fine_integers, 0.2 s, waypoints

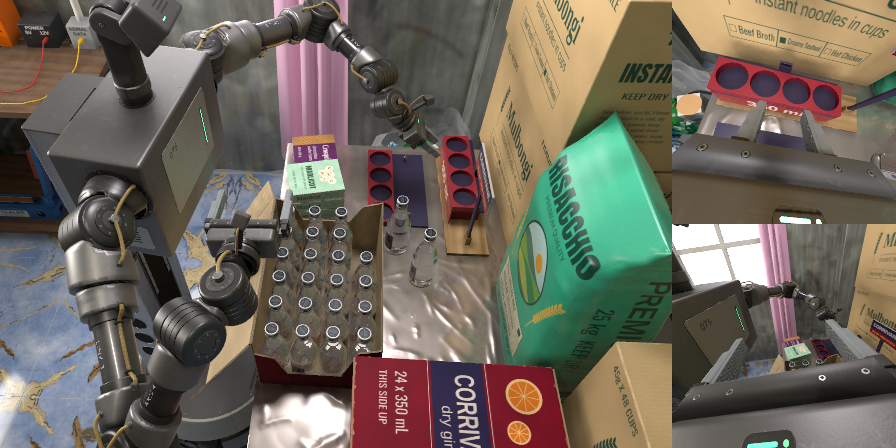R 328 -159 552, -11 99 -7, 99 12 11, 110. L 646 451 184, 70 12 -70, 17 -99 0, 49. Base. Camera 585 -768 1279, -11 62 -78, 98 20 1
32772,-15874,55222,-11161,-13898,-11743,11000,64623,45101,18360,-28289,-2402,-11892,4890,0,0,0

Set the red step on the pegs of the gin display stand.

32766,-15870,55216,-11153,-13898,-11738,11000,69736,46335,15813,-28299,-2402,-11892,3652,-2,0,-4
